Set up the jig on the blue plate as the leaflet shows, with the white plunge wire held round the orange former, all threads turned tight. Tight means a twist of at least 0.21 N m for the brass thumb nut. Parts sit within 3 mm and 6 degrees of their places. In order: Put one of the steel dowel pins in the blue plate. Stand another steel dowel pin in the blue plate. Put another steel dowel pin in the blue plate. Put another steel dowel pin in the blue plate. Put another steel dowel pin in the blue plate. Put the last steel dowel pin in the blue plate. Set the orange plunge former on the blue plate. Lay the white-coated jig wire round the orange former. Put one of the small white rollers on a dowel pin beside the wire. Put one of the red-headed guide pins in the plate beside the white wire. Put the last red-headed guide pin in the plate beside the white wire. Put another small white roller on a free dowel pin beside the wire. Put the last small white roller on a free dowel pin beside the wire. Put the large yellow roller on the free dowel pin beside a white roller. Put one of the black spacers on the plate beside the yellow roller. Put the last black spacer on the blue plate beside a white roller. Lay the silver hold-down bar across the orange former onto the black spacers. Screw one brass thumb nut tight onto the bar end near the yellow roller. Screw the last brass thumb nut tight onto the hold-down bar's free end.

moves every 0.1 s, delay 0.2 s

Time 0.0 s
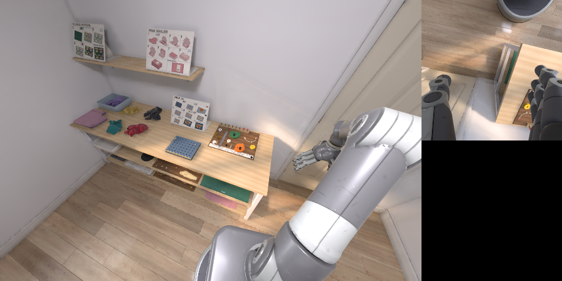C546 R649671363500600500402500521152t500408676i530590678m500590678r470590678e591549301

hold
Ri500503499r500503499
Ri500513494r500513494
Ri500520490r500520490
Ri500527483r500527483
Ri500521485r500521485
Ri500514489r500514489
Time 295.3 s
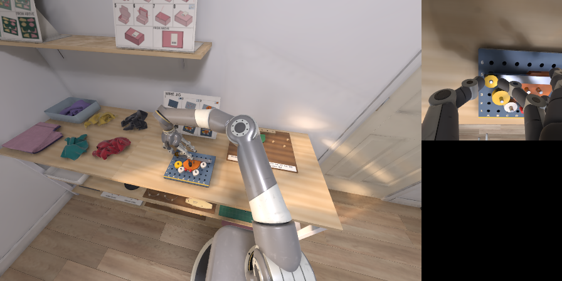C546 R448669388503600499598497479026t500473676i530611668m500522677r470611668e529582340

Rt500498500i500510492m500504501r500511492
R500499500500487500500i500507494r500507494e502502501
R500499500500467500500i500505496r500504496
R501500500500455500500r500504496
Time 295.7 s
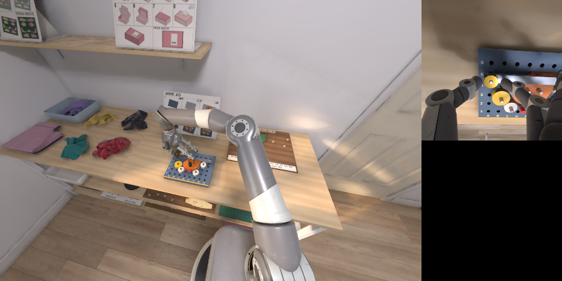C546 R448669388504600500599496487035t500470676i530621660m500528678r470621660e530582340

R501500499500452500500e504500501
R500500500500452500500r500503497
R500500500500452500500r500503497
R500499499500451500500e505500501
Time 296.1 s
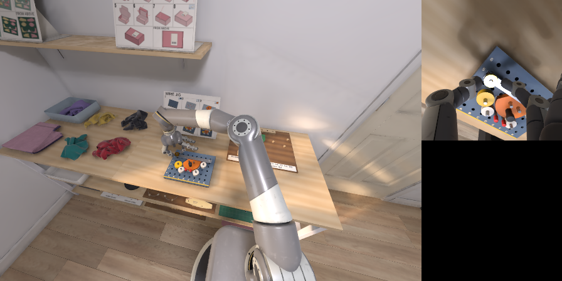C546 R448669388503600502583496556035t500470676i530624657m500528678r470621661e531582340

R501499499500451500500i500500499r500503497
R501500501500452500500
R500500500500452500500i500502498r500503497e505502502
R500500500500452500500i500503497r500503497
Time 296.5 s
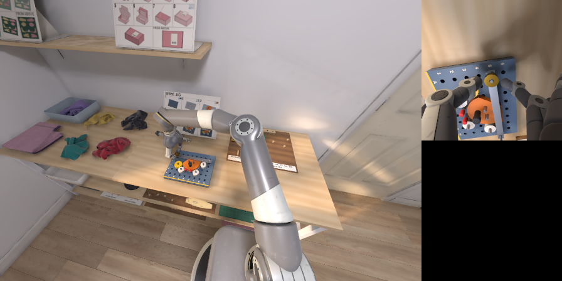C546 R448669388501600504513496599035t500470676i530621661m500528678r470618663e533581340

R501500500500452500500i500503497r500503497
R500500500500465500500i500505496e503502501
R500500500500485500500i500503497
Ri500505496
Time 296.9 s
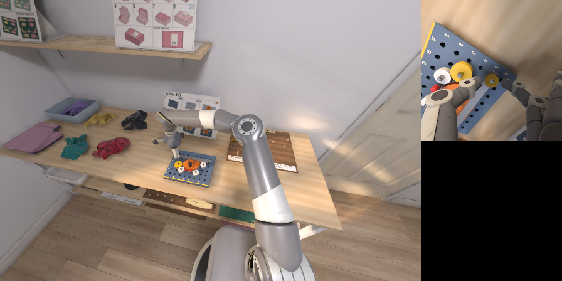C546 R448669388498600504457496590035t500470676i530621661m500528678r470616664e535582341

Ri500504496r500506495
hold
R500502500
R500505500i500503497m500499500r500507494
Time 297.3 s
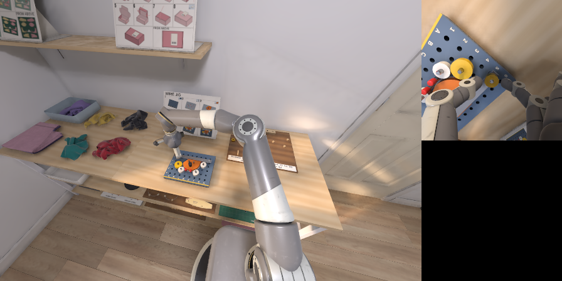C546 R448669388498600503455496589035t500470676i530622660m500528678r470618663e535582341

R500506500t500504500m500495500
Ri500503497r500505495
Rt500504500m500495500
Rt500504500m500495500
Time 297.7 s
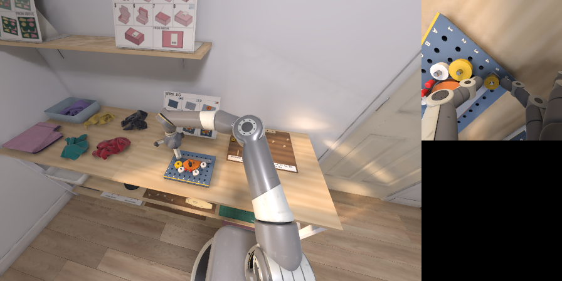C546 R448671388498600503455496589029t500472676i530621660m500525678r470623658e535583341

Rt500504500m500499500
Rt500501500m500498499
Rt500511496i500502498m500481492r500503498
Rt500522491i500498501m500465483r500499500
Rt500529487i500495504m500456476r500495504
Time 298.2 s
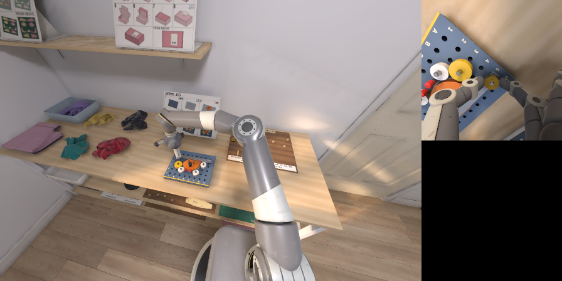C546 R448671388498600503455496589024t500475676i530620661m500522678r470620661e535583341

Rt500528487i500494505m500458477r500492506
R500499500500512500500i500495503m500458477r500492506
R500499500500530500500i500496502r500492505
R500499500500541500500i500497502r500492505e497500500
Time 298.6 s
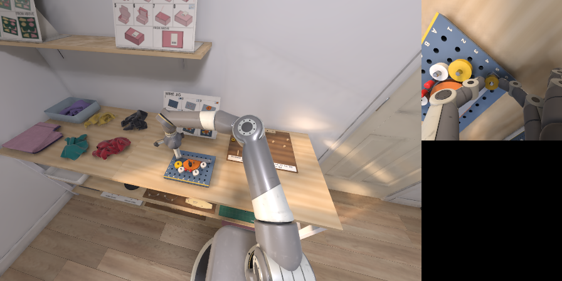C546 R448671388499600503468496595021t500476675i530610669m500521677r470612667e535583341

R500499500500544500500i500492505r500492505
R500499500500545500500r500492505
R500499500500545500500i500495503r500493504e496500499
R500499500500533500500i500497501
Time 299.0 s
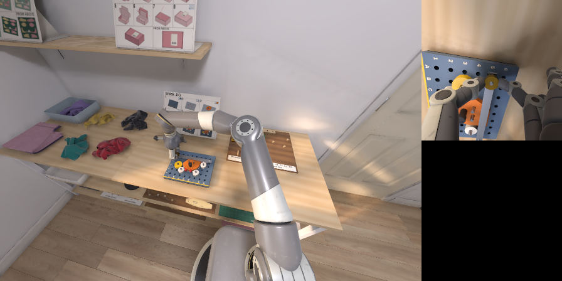C546 R448672388501600503534496594021t500476675i530603673m500520677r470602673e533583341

R501499500500514500500
Ri500498501r500498501
R501499500500501500500i500496502
hold
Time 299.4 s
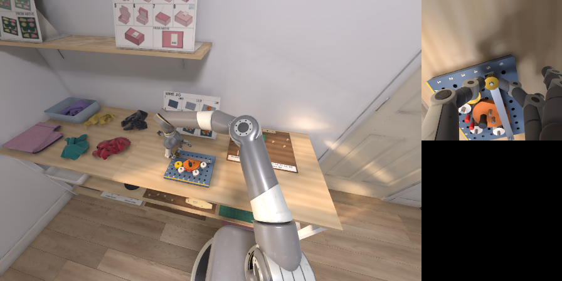C546 R448672388502600503553496585021t500476675i530600674m500520677r470599675e532583340

Rt500526488m500460479r500499500
Rt500513495i500501500m500479492
Rt500499500i500502499m500499500r500501500
R500499500t500498500i500502499m500501500
Rt500498500m500503500
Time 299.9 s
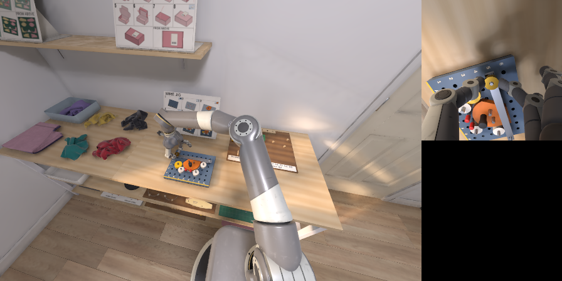C546 R448672388502600503553496585023t500475675i530599675m500521678r470598675e532583341

Rt500498500
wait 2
Ri500505497m500502500r500504497
R500500500500490500500i500515491r500512492
R500500500500475500500t500499500i500516490m500502500r500518488
